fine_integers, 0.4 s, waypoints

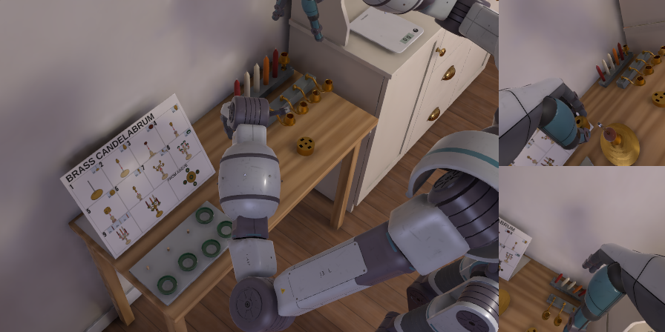R 680 -139 469, 0 0 -100, 100 0 0, 119, tips 21 -14 152, 30 130 154, 6 130 155. L 657 129 248, -1 -1 -100, -93 38 0, 23, tips 22 -37 153, 30 -81 154, 6 -80 154. Base. Camera -68 888 1485, 41 -45 -79, -75 -67 -1
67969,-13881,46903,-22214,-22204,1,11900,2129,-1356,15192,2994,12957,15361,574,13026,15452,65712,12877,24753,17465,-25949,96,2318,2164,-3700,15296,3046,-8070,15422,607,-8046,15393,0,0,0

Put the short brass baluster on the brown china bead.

67988,-13860,46916,-22215,-22204,3,11900,2124,-1353,15192,2996,12954,15362,572,13023,15453,64709,10563,24079,17446,-25940,-29,915,2258,-4898,14991,2962,-7345,15235,650,-7614,15227,2,-14,-2
